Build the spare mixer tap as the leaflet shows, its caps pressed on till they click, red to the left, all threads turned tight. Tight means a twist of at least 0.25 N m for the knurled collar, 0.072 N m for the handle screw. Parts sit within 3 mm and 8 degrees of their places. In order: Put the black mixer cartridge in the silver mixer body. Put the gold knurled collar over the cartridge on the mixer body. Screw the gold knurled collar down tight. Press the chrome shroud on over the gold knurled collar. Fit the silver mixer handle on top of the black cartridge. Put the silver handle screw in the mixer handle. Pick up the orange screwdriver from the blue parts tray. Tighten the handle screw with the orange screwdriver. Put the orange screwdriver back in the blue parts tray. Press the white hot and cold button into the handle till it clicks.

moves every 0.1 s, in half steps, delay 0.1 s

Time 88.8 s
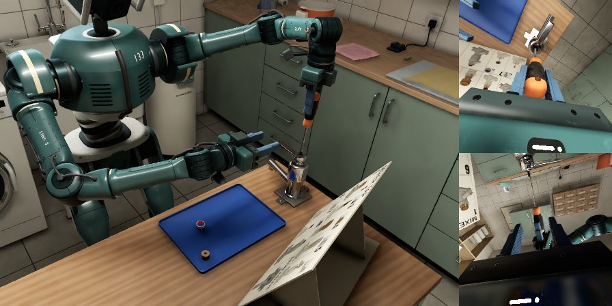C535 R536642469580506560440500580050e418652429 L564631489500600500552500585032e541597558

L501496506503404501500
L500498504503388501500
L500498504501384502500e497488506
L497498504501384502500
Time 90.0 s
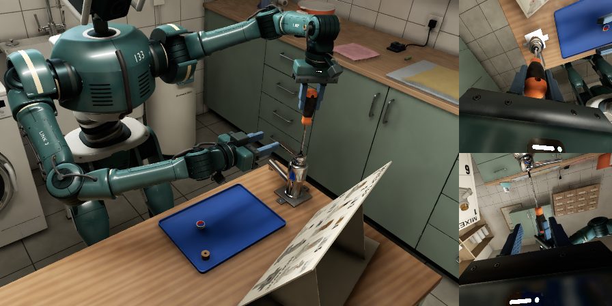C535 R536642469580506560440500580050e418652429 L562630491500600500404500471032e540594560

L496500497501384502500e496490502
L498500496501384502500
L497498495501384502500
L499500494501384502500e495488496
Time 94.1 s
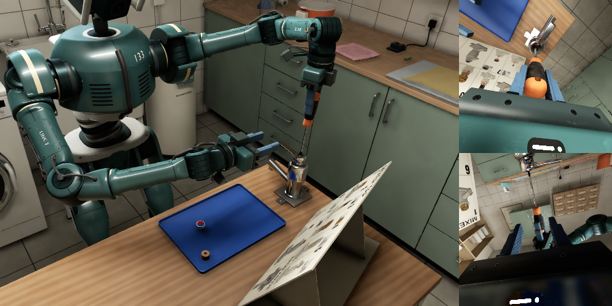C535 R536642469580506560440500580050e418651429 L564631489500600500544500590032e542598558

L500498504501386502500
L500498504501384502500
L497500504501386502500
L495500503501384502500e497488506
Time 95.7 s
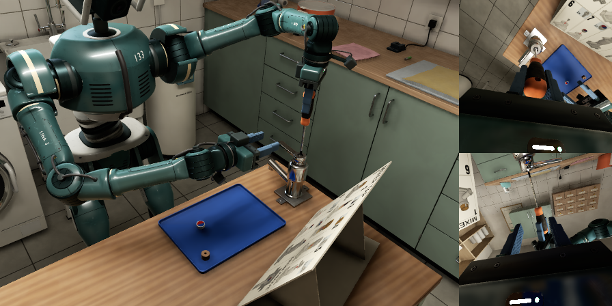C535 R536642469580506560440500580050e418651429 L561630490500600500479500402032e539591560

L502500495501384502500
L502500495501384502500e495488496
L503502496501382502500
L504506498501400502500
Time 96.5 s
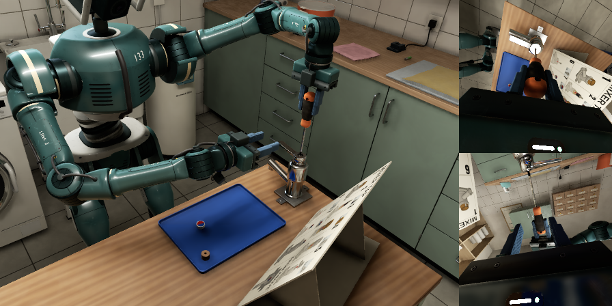C535 R535642469580506560440500580050e418652429 L562631489500600500557500418032e539590560

L498502505501618497500
L501502506500620496500
L501502506499620498500e503506505
L504502507499620498500
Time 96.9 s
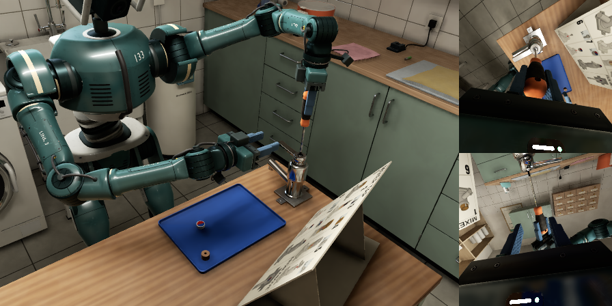C535 R535642469580506560440500580050e418651429 L561631490500600500473500404032e540592561

L503502505501620497500
L505502504500618496500
L506502503501620497500
L506502503499618498500e502504499
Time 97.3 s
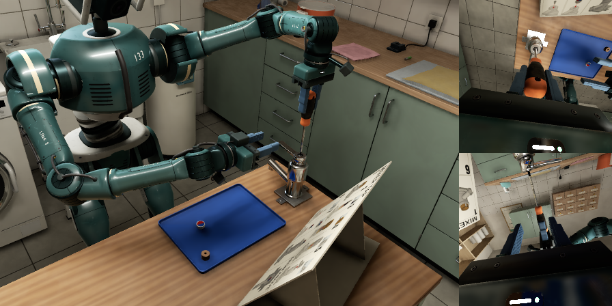C535 R535642469580506560440500580050e418651429 L562631491500600500409500459032e541595561

L505502502498618496500
L505502502500620496500
L506502499501620497500
L505502497501620497500e501502493
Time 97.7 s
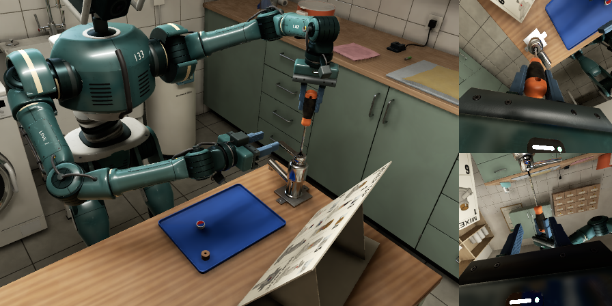C535 R535642469580506560440500580050e418651429 L563631491500600500410500544032e541596560

L505502497501618497500
L504502498499618498500
L503502496501620497500
L502502495501620497500e499502494
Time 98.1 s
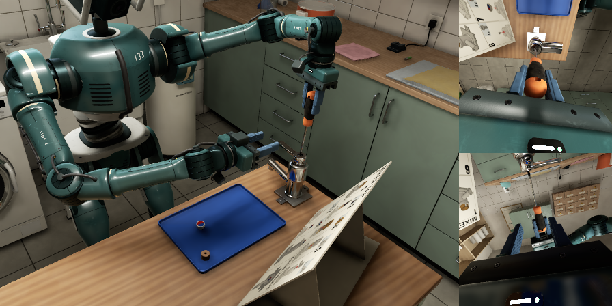C535 R536642469580506560440500580050e418651429 L564631490500600499476501597032e542597559

L500502496501620497500
L501502497501612497500
L499502498501570497500
L500502500502526499500
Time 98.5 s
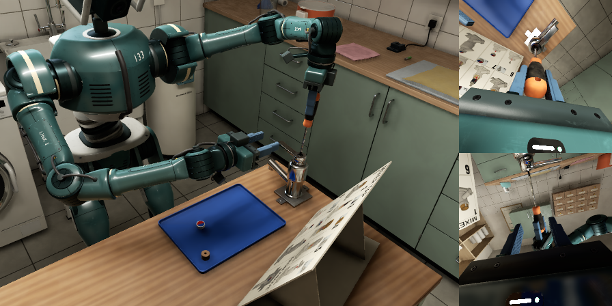C535 R536642469580506560440500580050e418651429 L564631489500600499554501584032e542598558

hold
hold
L501498502502486499500
L502494504502468499500
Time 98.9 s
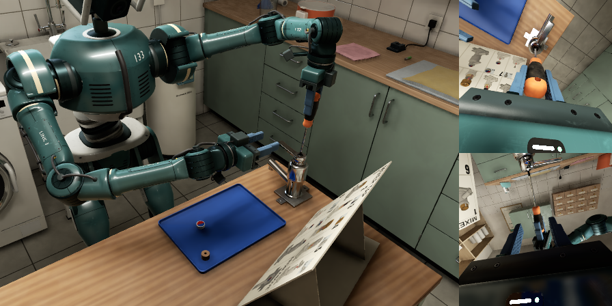C535 R535642469580506560440500580050e418652429 L564631489500600500557500582032e542598558

L502494504503434501500
L501496506503402501500e497488504
L498498505501388502500
L498500505501384502500
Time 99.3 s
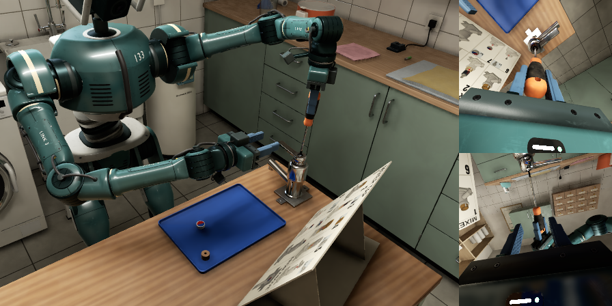C535 R536642469580506560440500580050e418651429 L564631490500600501506499600032e541596559

L497500504501384502500
L496500502501384502500e497492506
L496500502499384503500
L496498502501384502500
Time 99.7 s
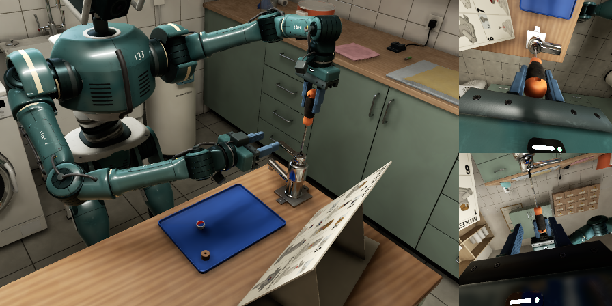C535 R536642469580506560440500580050e418651429 L564631491500600500429500570032e541595560

L496500502501384502500
L494500501501384502500e496490505
L493500499501384502500
L495498498501384502500
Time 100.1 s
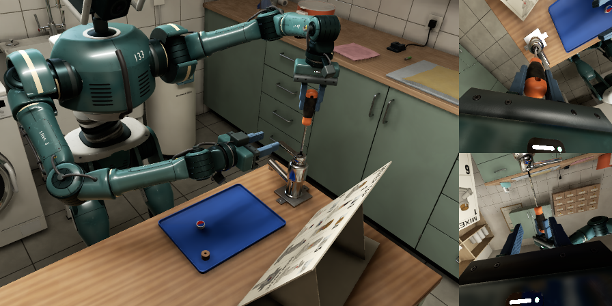C535 R536642469580506560440500580050e418652429 L563631491500600500400500492032e540594561

L496498497501384502500
L498500496501382502500e497490499
L497500495501384502500
L497500495501384502500
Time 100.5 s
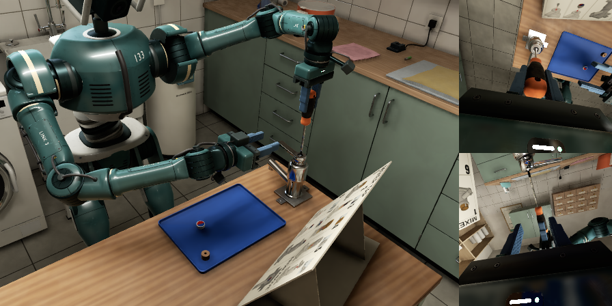C535 R536642469580506560440500580050e418651429 L562631490500600500440500420032e540592561

L499500494501384502500e495488496
L500498496501382502500
L501498497501384502500
L503500496501384502500
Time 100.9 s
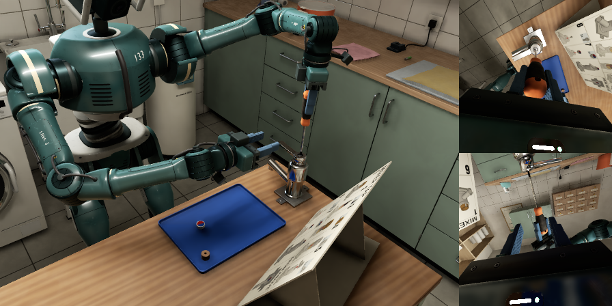C535 R536642469580506560440500580050e418651429 L562631489500600500521500402032e539590560

L504504495501384502500e494488494
L503508496501398502500
L502506499500480500500
L499504503499568498500
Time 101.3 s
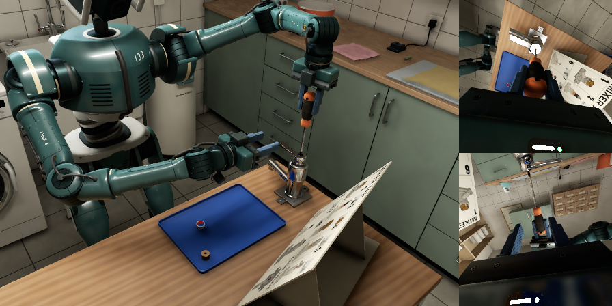C535 R535642469580506560440500580050e418652429 L562631488500600500581500442032e538589559

L498504505499610498500
L498504505500618496500e505508504
L498504505500620496500
L501504506501620497500
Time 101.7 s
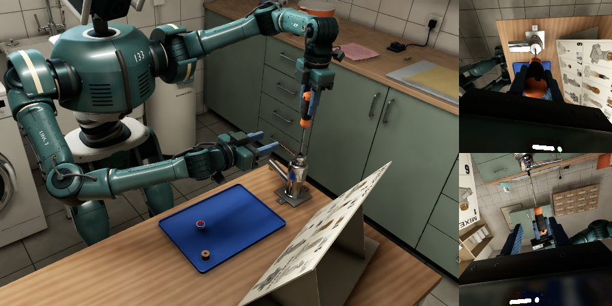C535 R535642469580506560440500580050e418651429 L561631489500600500517500401032e539591560

L503504505499620498500
L504504507499618498500e502506504
L505504504498618496500
L505504504500620496500
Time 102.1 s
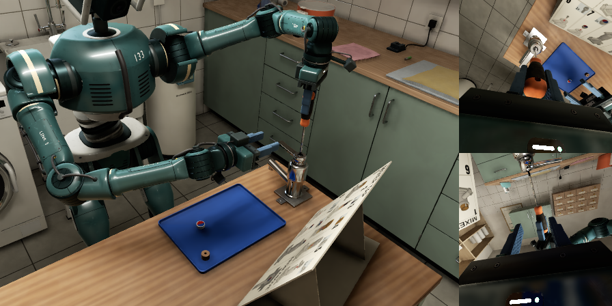C535 R535642469580506560440500580050e418652429 L562631490500600499435499424032e540593561

L506504503501620497500
L506502503501620497500
L507502501499620498500e502504499
L507504501498620496500
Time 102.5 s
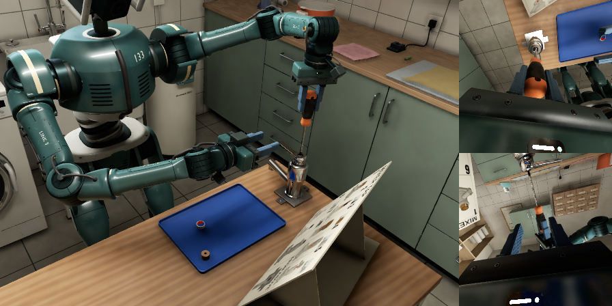C535 R536642469580506560440500580050e418651429 L562631491500600500400500502032e541595561

L506502499498620496500
L505502497500618496500
L505502497501620497500e500504496
L503502496501620497500
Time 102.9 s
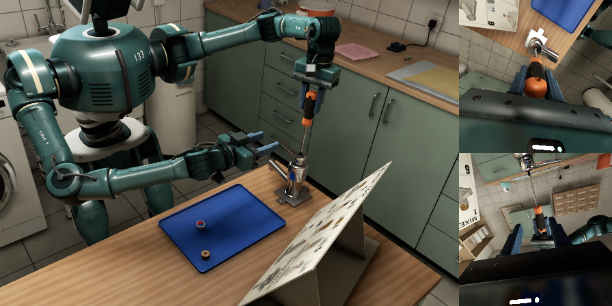C535 R536642469580506560440500580050e418651429 L564631490500600500437500577032e541596560

L503502496499620498500
L503502496499620498500
L501504497501620497500e500500496
L498504496500612496500
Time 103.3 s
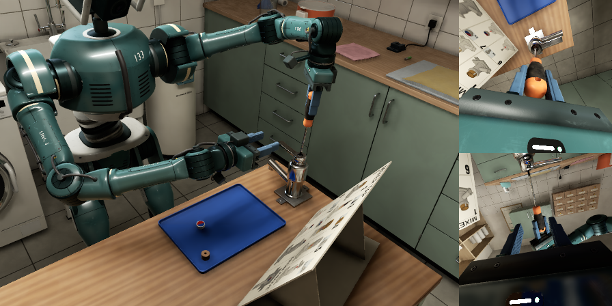C535 R536642469580506560440500580050e418651429 L564631489500600499519501598032e542598559

L499504498501572497500
hold
hold
hold
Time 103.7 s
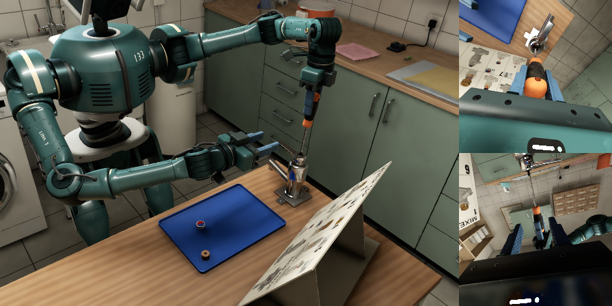C535 R535642469580506560440500580050e418651429 L564631489500600499558501581032e542598558

L501498502502486499500
L501494502503466501500
L502494504503432501500
L500496504503402501500
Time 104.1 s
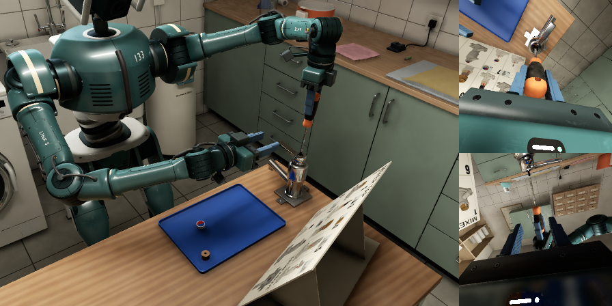C535 R536642469580506560440500580050e418652429 L564631489500600500544500590032e541597558

L500498504501388502500
L500498504501384502500e496490509
L497500504501384502500
L495500503501384502500
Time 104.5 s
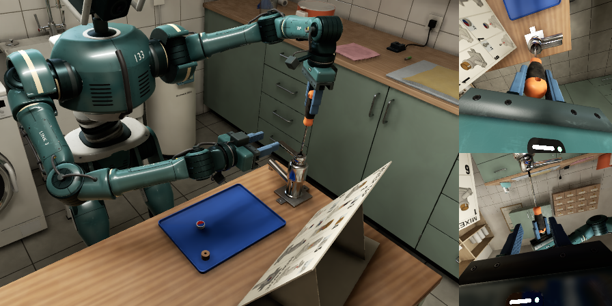C535 R536642469580506560440500580050e418651429 L564631490500600500464500593032e541596559

L497500504501384502500
L497498504501384502500
L495498503501384502500e497490506
L494500501501382502500
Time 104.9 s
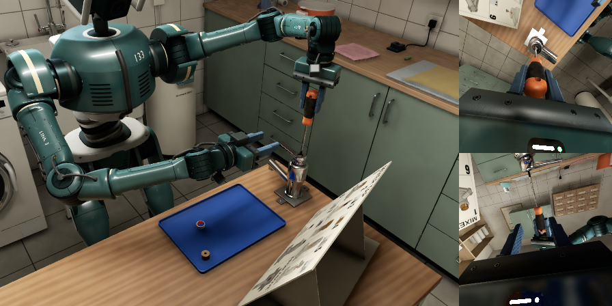C535 R536642469580506560440500580050e418651429 L563631491500600500406500535032e541595560

L495500498501382502500
L496500497501384502500
L495500496501384502500e496488500
L495498496501384502500
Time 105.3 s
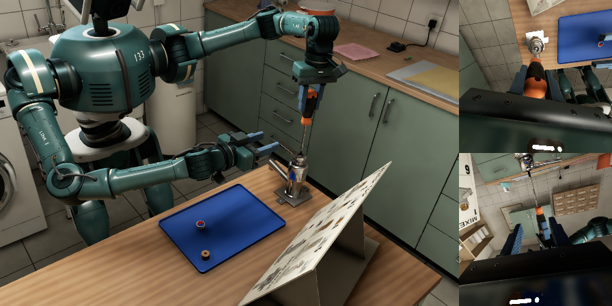C535 R536642469580506560440500580050e418651429 L562631491500600500412500452032e540593561

L495498496501384502500
L498500496501384502500
L500500496501384502500e495488498
L500498496501382502500
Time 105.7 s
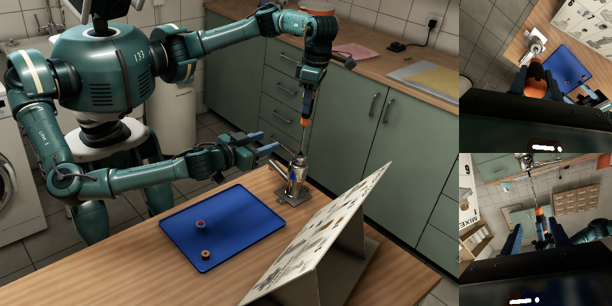C535 R536642469580506560440500580050e418651429 L562631490500600500479500402032e539591560

L500498496501384502500
L502500495501384502500
L504504495501384502500e495488496
L503508496501400502500
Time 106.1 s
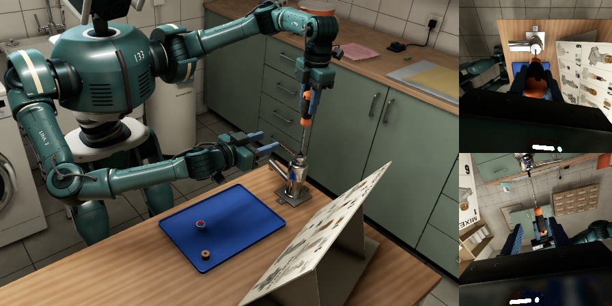C535 R536642469580506560440500580050e418651429 L562631489500600500559500419032e539589559

L500506500500478500500
L499504503499566498500
L498502505499610498500
L498502505499618498500e503508505
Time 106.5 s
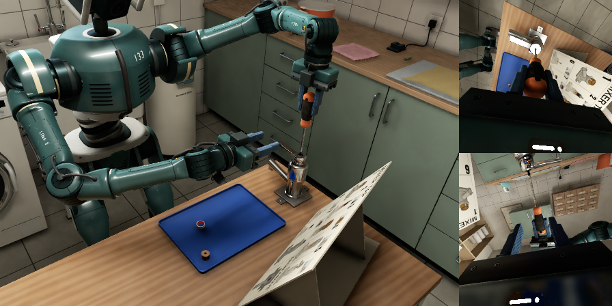C535 R535642469580506560440500580050e418651429 L562631489500600500557500418032e539591560

L500502504501620497500
L501502506501620497500
L501502506499620498500
L504502507498620496500e503508505
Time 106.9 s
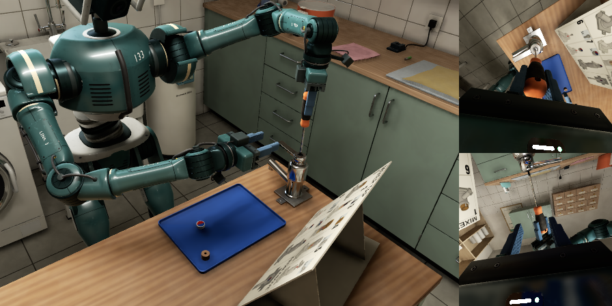C535 R535642469580506560440500580050e418651429 L561632490500600500473500404032e540593561

L503502505500618496500e502504504
L505502504500618496500
L506502503501620497500
L506502503501620497500
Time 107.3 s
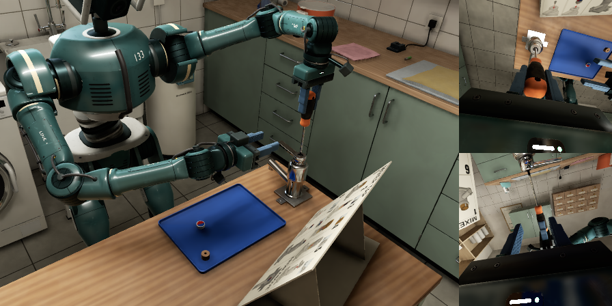C535 R535642469580506560440500580050e418651429 L562632491500600500409500459032e541594561

L505502502500620496500e500502500
L507502501498620496500
L506502499501620497500
L505502497501618497500
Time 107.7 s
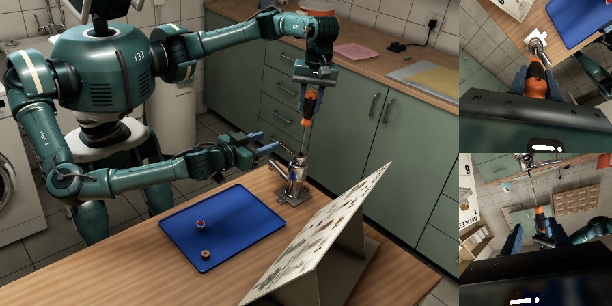C535 R535642469580506560440500580050e418651429 L563632491500600499410500544032e541596560

L505502497500620496500
L504502498499620498500e502502495
L503502496499620498500
L502502495501620497500
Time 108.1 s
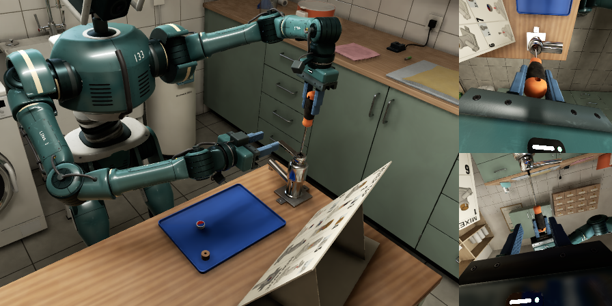C535 R536642469580506560440500580050e418651429 L564632490500600499476501597032e541597560

L500502496501620497500
L498502496501610497500
L499502498501570497500
L500502500502528499500
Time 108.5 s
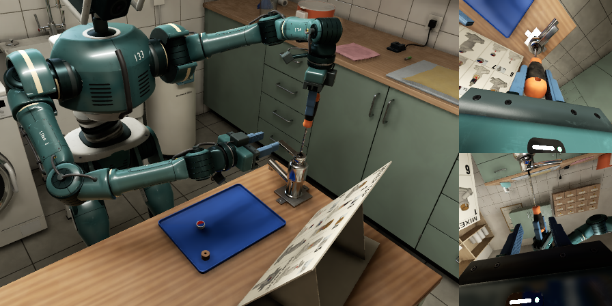C535 R535642469580506560440500580050e418651429 L564632489500600499554501584032e542598558

hold
hold
L501498502502486499500e496490502
L502496504502466499500
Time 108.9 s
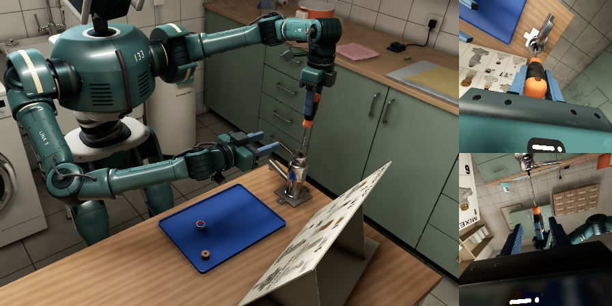C535 R535642469580506560440500580050e418651429 L564632489500600499558501582032e542598558

L502494504503432501500
L501496506503402501500
L500498504501388502500
L498498505501386502500e497492506
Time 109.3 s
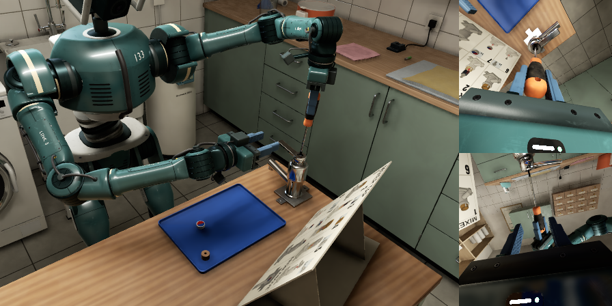C535 R536642469580506560440500580050e418651429 L564631490500600500506500600032e541597559

L497498504501384502500
L496498502501384502500
L496500502501382502500
L496500502501384502500e497492506
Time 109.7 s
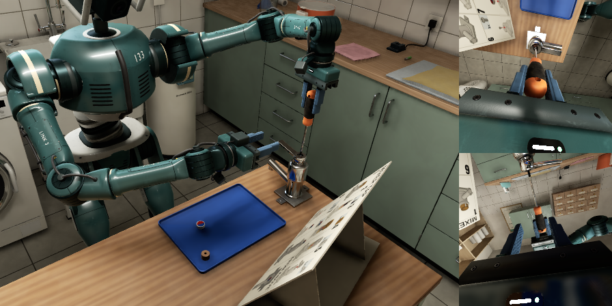C535 R536642469580506560440500580050e418651429 L564631490500600500429500570032e541596560

L495500503501384502500
L494500501501384502500
L495500498501384502500
L496498497499382503500e496488502
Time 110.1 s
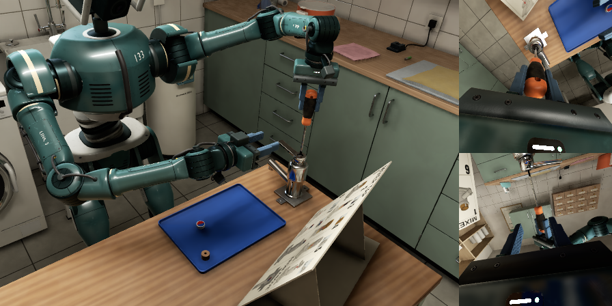C535 R536642469580506560440500580050e418651429 L562631491500600500400500493032e541595560

L496498497501384502500
L496498497501384502500
L495500496501384502500
L497500495501384502500e495488498
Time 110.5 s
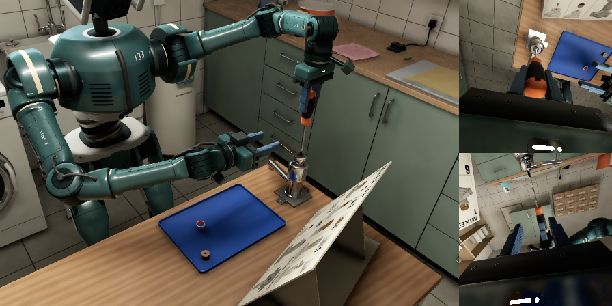C535 R536642469580506560440500580050e418651429 L562631490500600500440500420032e540593561

L500500496501384502500
L500498496501384502500
L502500495501384502500
L502500495501384502500e495486496
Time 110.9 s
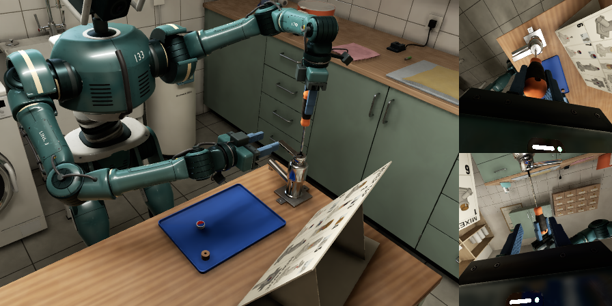C535 R536642469580506560440500580050e418651429 L562631489500600500521500402032e539591560

L503504496501384502500
L504508498501398502500
L502508499500478500500
L499504503499564498500
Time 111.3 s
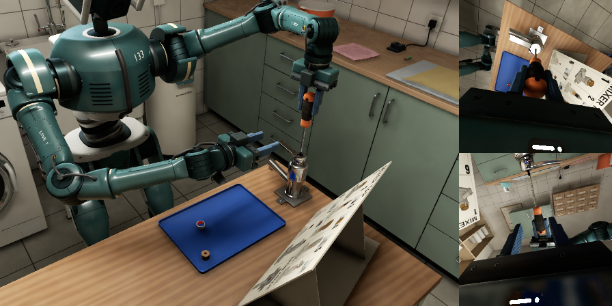C535 R535642469580506560440500580050e418651429 L562632488500600500581500442032e539589559

L498504505499608498500
L498504505499618498500e503508505
L500504504500618496500
L501504506500618496500
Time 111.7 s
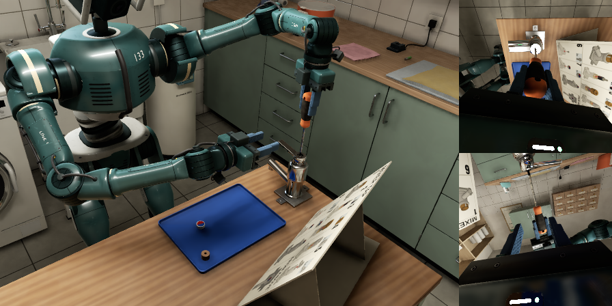C535 R535642469580506560440500580050e418651429 L561632489500600500519500402032e539591560

L503504505499618498500
L504504507499618498500e502508504
L503504505498620496500e502506504
L505504504500620496500
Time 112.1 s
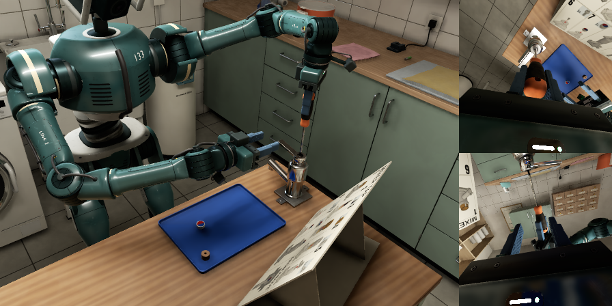C535 R535642469580506560440500580050e418652429 L562632490500600500439499421032e540593561

L506504503501618497500
L506504503499618498500
L505504502498620496500e503506501
L505504502498620496500
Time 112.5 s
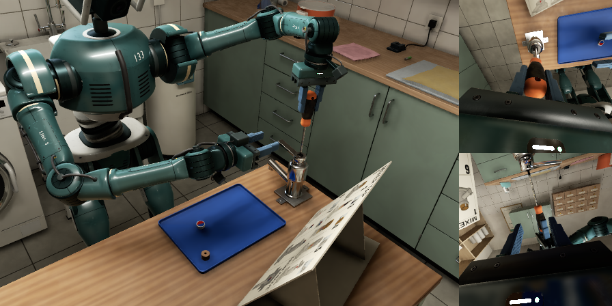C535 R535642469580506560440500580050e418651429 L562632491500600500400500494032e541595561

L506504499501620497500
L506504499501612497500
L504504500499574498500
hold
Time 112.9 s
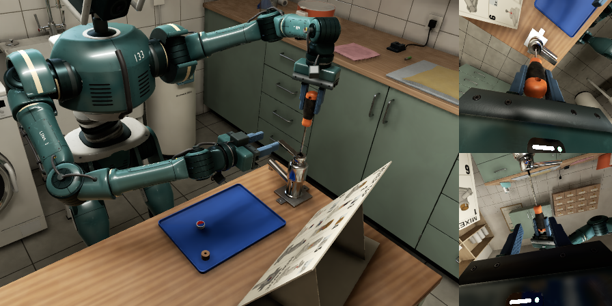C535 R535642469580506560440500580050e418651429 L563632491500600500425500566032e541597560

hold
hold
L498488496502502499500
L494474494502492499500
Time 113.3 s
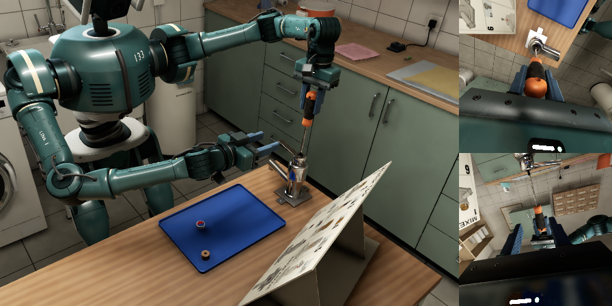C535 R535642469580506560440500580050e418652429 L564632491500600500429500570032e541596560

L484468488500464500500e493478490
L473480483500432500500e493478490
L469494476501406502500e493484488
L464500472502394504500e495486482
